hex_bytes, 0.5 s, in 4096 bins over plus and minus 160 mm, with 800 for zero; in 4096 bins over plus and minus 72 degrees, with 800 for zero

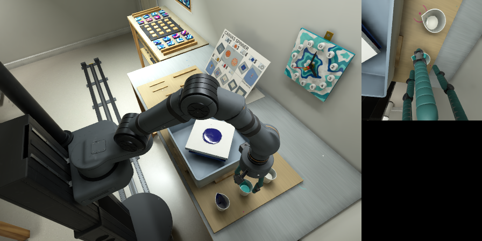R 195 797 323, 0 100 0, 100 0 -8, 69. Base. Camera 1737, -7 77 63, 100 9 0

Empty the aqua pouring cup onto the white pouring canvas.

7D58129F3800800800764800800800
